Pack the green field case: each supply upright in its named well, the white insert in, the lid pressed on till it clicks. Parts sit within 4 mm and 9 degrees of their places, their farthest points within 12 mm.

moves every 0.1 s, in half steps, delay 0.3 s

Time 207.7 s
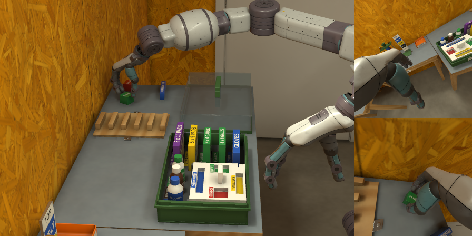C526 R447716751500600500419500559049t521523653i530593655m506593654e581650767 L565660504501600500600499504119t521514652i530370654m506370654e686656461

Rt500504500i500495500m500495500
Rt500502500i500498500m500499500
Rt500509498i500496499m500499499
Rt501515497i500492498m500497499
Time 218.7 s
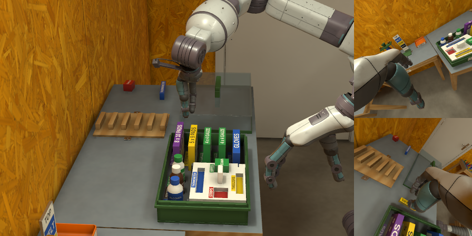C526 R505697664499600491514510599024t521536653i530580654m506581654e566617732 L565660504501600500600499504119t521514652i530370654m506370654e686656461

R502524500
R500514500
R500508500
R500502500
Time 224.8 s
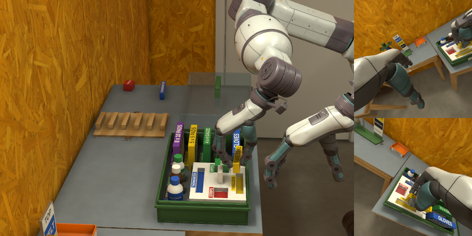C526 R538689568506600500401506508013t522541652i530575654m506574654e557614682 L565660504501600500600499504119t521514652i530370654m506370654e685656461

R500522498
R500514500
R500508500
R500504500
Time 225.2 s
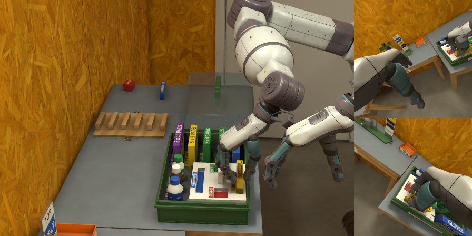C526 R539697564506600500400506502013t522541653i530575654m506573655e555619678 L565660504501600500600499504119t521514652i530370654m506370654e685656461

hold
hold
hold
R500504500502500500500
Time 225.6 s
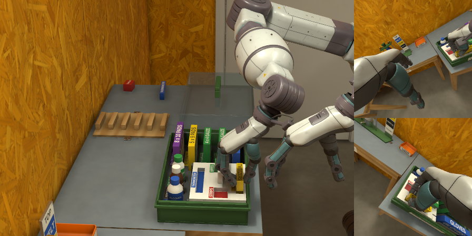C526 R539699564506600499400506502013t522541653i530575654m506573655e555620678 L565660504501600500600499504119t521514652i530370654m506370654e685656461

R500510498506498500500
R500514498
R500514500
R500512502
hold
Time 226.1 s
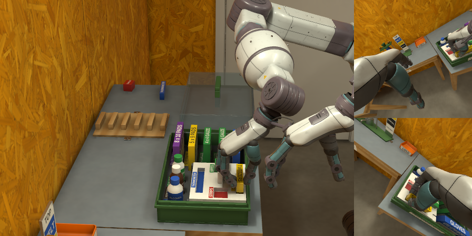C526 R539700564506600502400506501013t522541653i530575654m506573655e555620677 L566660504501600500600499504119t521514652i530370654m506370654e685656461

R500502500
hold
hold
R500504500t501508498i500495499m500496498
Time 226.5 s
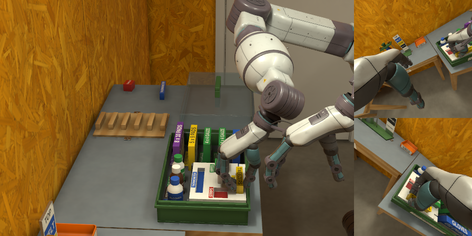C526 R539702564506600502400506501013t522541653i530575654m506573655e554622676 L565660504501600500600499504119t521514652i530370654m506370654e685656461

R500508500t499500500i500499500m500499500
Rt500499500i500501500m500501500
hold
Rt500500499i500501500m500501500
Rt500499500i500501500m500501500
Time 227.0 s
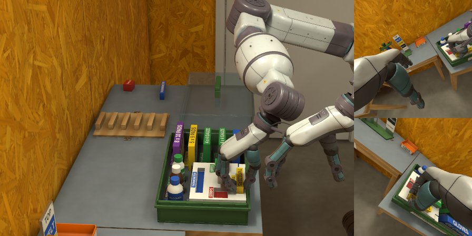C526 R539703564506600502400506501015t522539653i530575654m506574655e554622676 L566660504501600500600499504119t521514652i530370654m506370654e685656461

Rt500498500i500503500m500502500
Ri500502500
R500498500t500499500m500502500
R500488500m500503500
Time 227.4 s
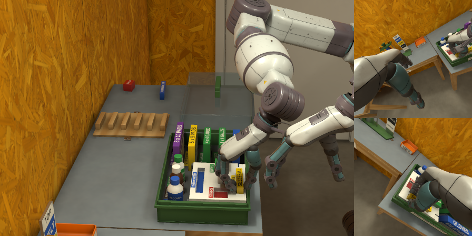C526 R539703564506600502400506501017t522538653i530577654m506575655e554622676 L566660504501600500600499504119t521514652i530370654m506370654e685656461

R500474504e506482502
R495454514i500501500e509470517
R490438527500502500500e510466533
R478434553e508472559
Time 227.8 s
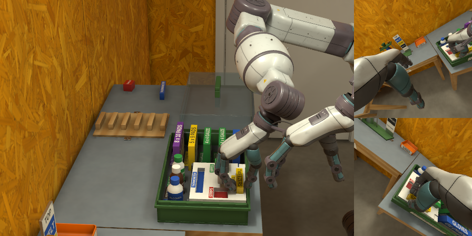C526 R539702564506600502400506501021t521537653i530578654m506578655e554622676 L565660503501600500600499504119t521514652i530370654m506370654e685656461

R467440578500502500500t500497500i500502500m500502499e510472583
R459458595500504500500t500494500i500506500m500506499e509484597
R459472603t500491501i500509501m500509500e511494603
R457486605500502500500t500490500i500510500m500510500e513502603
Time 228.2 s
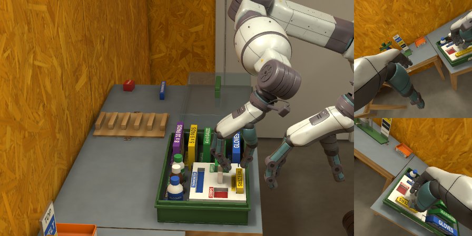C526 R536689572505600502400505502022t521537653i530579654m506579655e556615683 L566660503501600501600499504119t521514652i530370654m506370654e685656461

R455494605500504500500e517504601
R457498607e521506598
R457500607500504500500e524510594
R457500605e526516594
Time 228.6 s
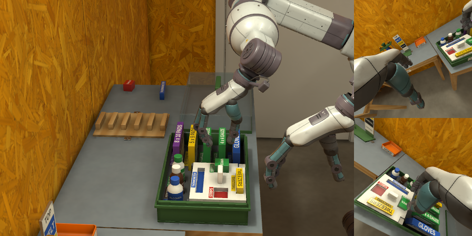C526 R528684591505600501400505504038t521529653i530588655m506588654e559613705 L566660504501600501600499504119t521514652i530370654m506370654e686656461

R457502607500504502500e530516590
R457504607e532516584
R457502605e534520583
R457502605500504500500e537518579
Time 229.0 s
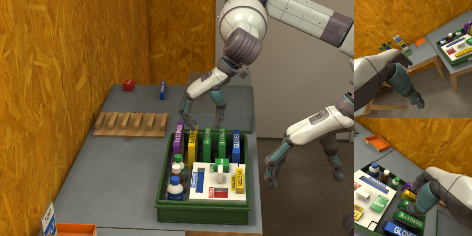C526 R517683617505600501400505507046t521525653i530591654m506591654e564616726 L566660504501600501600499504119t521514652i530370654m506370654e686656461

R457504607e537522573
R457504607502504502500e539522571
R457508607e540524567
R455506605500504502500e538522559
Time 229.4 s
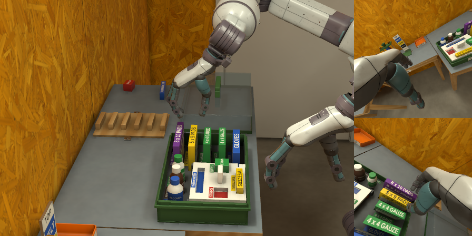C526 R507684640504600500401504509046t521525653i530591654m506591654e571620745 L566660504501600501600499504119t521514652i530370654m506370654e686656461

R455506605e540520557
R457508605500504500500e539524553
R457508607e537526549
R457510607500504502500e537522545
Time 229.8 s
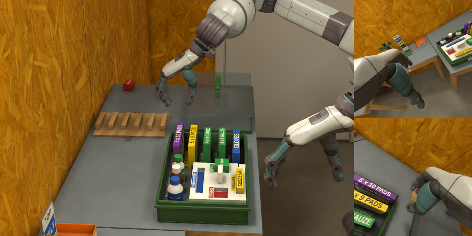C526 R499685660503600501401503511046t521525653i530591654m506591654e580625759 L566660504501600501600499504119t521514652i530370654m506370654e686656461

R457510607e535522540
R457510605500504502500e532518534
R457512605e528520530
R457512605502504502500e524518526
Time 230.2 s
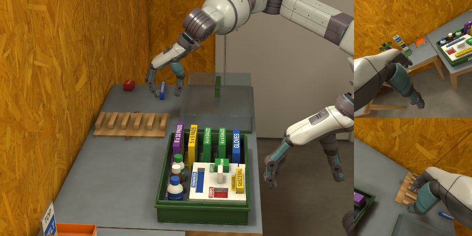C526 R488687686503600500401503514046t521525653i530591654m506591654e588630770 L565660504501600501600499504119t521514652i530370654m506370654e686656461

R457516605e522520524
R457514605500504502500e519518519
R457516605e517520517
R457516605500504502500e513516513
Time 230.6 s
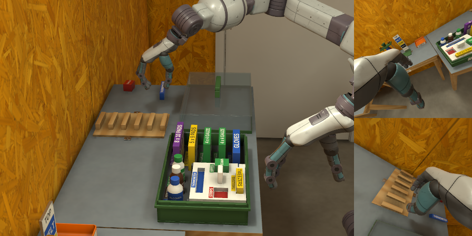C526 R478690709503600500401502516046t521525653i530591654m506591654e594634777 L566660504501600500600499504119t521514652i530370654m506370654e685656461

R457516605e507514509
R457516605502504502500e506516506
R457516605e500516502
R457520605502504502500e494514498
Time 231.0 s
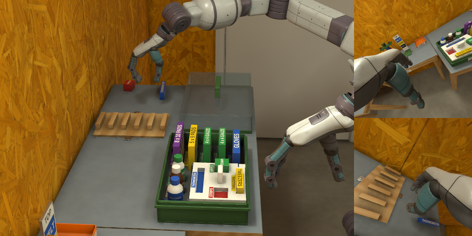C526 R470693729502600500402502518046t521525653i530591654m506591654e597638780 L566660504501600500600499504119t521514652i530370654m506370654e685656461

R457520605e486514493
R457520603500504504500e485516491
R459526601e479520487
R462526592e473520482
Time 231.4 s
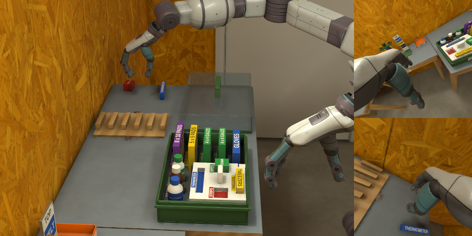C526 R460697752502600500402502520046t521525653i530591654m506591654e596641780 L566660504501600500600499504119t521514652i530370654m506370654e685656461

R465526580502502502500e469518478
R474530560502504502500
R481530541
R490526523
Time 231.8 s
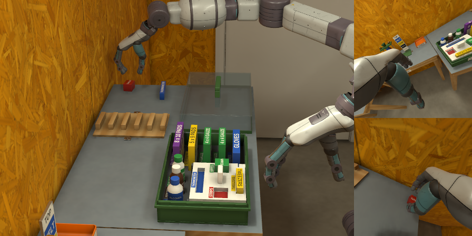C526 R451702775501600499402501522046t521525653i530591654m506591654e591645777 L566660504501600500600499504119t521514652i530370654m506370654e686656461

R495520508
R498512500
R498506498
hold
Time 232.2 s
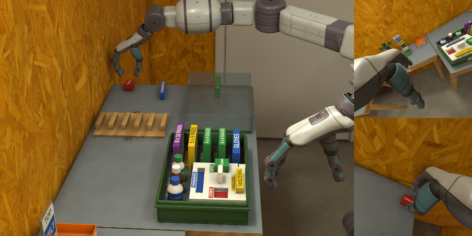C526 R447708783501600500403501524046t521525653i530591654m506591654e587649774 L565660504501600500600499504119t521514652i530370654m506370654e686655461

R500502500
hold
hold
R498514500
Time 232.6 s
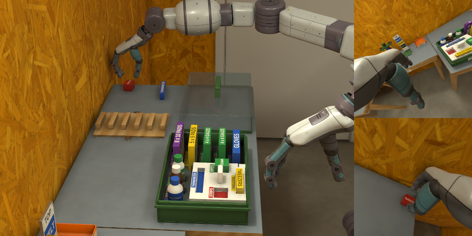C526 R447709783500600500403500524046t521525653i530591654m506591654e587650773 L566660503501600500600499504119t521514652i530370654m506370654e686655461

R498528500
R498538500
R498536500t500502500m500499500
R500530500t500505500i500496500m500496500
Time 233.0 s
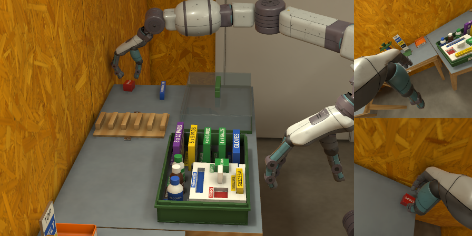C526 R447711783500600500403500524046t521525653i530591654m506591654e587650773 L566660503501600500600499504119t521514652i530370654m506370654e686655461

R502522500
R500510500t500504500m500496500
Rt500503500i500497500m500496500
Rt500503500i500497500m500496500
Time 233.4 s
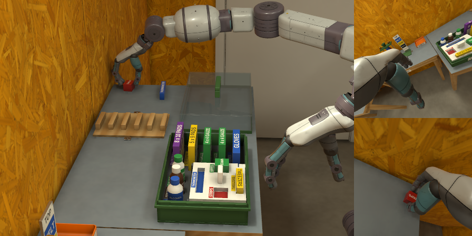C526 R447719783500600500403500524041t521528653i530589654m506589654e586654773 L565660504501600500600499504119t521514652i530370654m506370654e686655461

Ri500497500m500496500
Rt500498500i500497500m500501500
Rt500501500i499500500m499500500
Rt501508498i500497499m500498499
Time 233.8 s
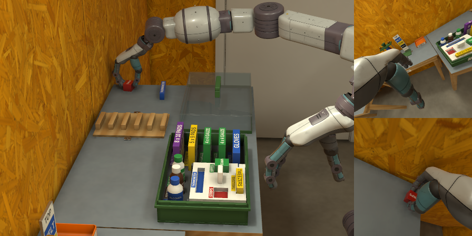C526 R446719783500600500403500524034t522531653i530586654m506585654e586654773 L566660504501600500600499504119t521514652i530370654m506370654e686655461

Rt501515497i500494499m500495499
R500496500t501515497i500492498
R500490500
R500480500i500491498m500494498e502484500
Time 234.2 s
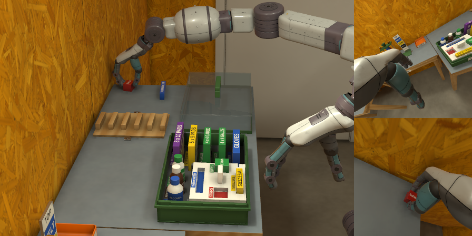C526 R446719783500600500403500524034t522531653i530585654m506585654e586654773 L566660504501600500600499504119t521514652i530370654m506370654e686655461

R500474500
R500474500
R500482500
R500492500
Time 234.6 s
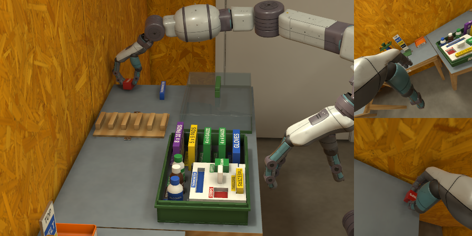C526 R446717783500600500403500524031t522533653i530584654m506584654e586653773 L565660504501600500600499504119t521514652i530370654m506370654e686656461

R500498500
hold
hold
R502490494
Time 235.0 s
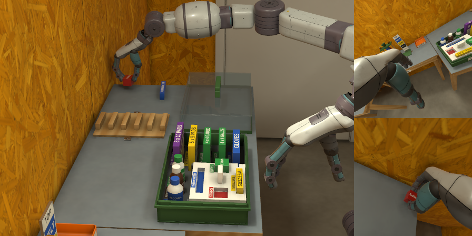C526 R447714783500600500403500524031t522533653i530584654m506584654e587651773 L566660504501600500600499504119t521514652i530370654m506370654e686656461

R505480484
R513472463
R522470439
R530466416500498500500e531474522
R537466396e525468518
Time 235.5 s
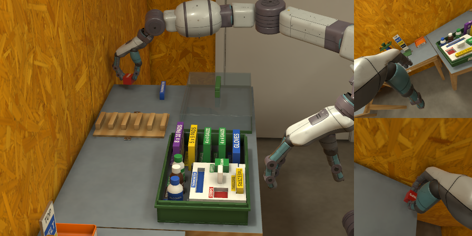C526 R447711781500600500403500524031t522533653i530584654m506584654e587650774 L565660504501600500600499504119t521514652i530370654m506370654e686656461

R540468384500496498500e519474513
R540470384e516476507
R542478385500496498500e510484505
R540474382e504484500
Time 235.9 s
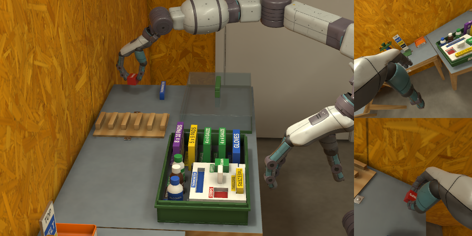C526 R454703762499600501403499523031t522533653i530584654m506584654e593645778 L565660504501600500600499504119t521514652i530370654m506370654e685656461

R540476382498496498500e496482494
R540476382e493478489
R542480383498498498500e487478485
R540478382498496498500e481482481
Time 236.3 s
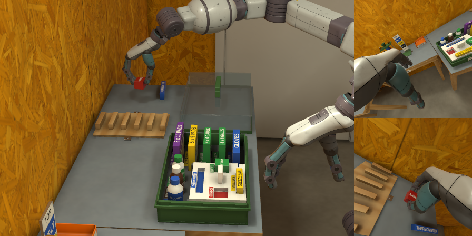C526 R463698737499600501402499520031t522533653i530584654m506584654e596641780 L565660504501600500600499504119t521514652i530370654m506370654e686656461

R540478382e478480476
R540480384500496498500e474478472
R540480382e470478468
R540482382e466480464
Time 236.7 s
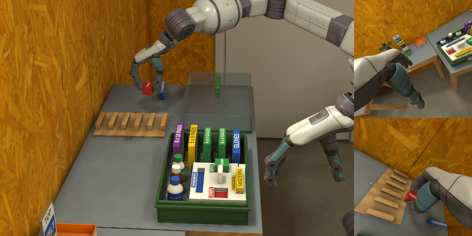C526 R472693712500600500402500518031t522533653i530584654m506584654e593636777 L566660503501600500600499504119t521514652i530370654m506370654e685656461

R540484382498496498500e467474460
R540484382e463474453
R542484385500496500500e461476449
R540486382e458478443
